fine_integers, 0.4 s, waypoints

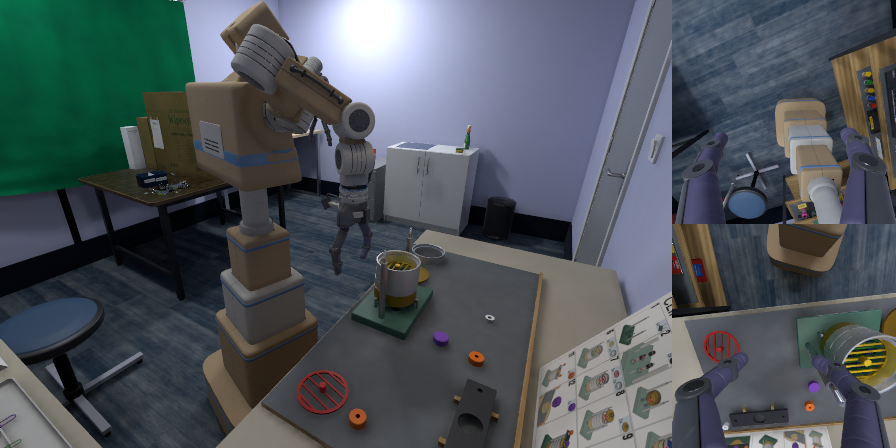R -36 -589 215, 1 0 -100, 98 18 1, 74, tips 0 -50 146, 0 40 146. L 410 149 353, 0 0 -100, 0 -100 0, 126, tips 0 75 146, 0 -74 147. Base. Camera -490 -1101 590, 57 72 -38, 78 -62 0
-3567,-58906,21497,20095,24125,116,7368,0,-4996,14617,0,4031,14635,41042,14901,35262,-31402,-3,35,12610,0,7456,14601,0,-7408,14653,0,0,0

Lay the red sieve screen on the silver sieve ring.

-10602,-62475,16868,17344,26192,53,4341,0,-3538,14616,0,2225,14643,40995,14901,35294,-31410,8,3,12610,0,7458,14600,0,-7409,14653,-50,22,-4
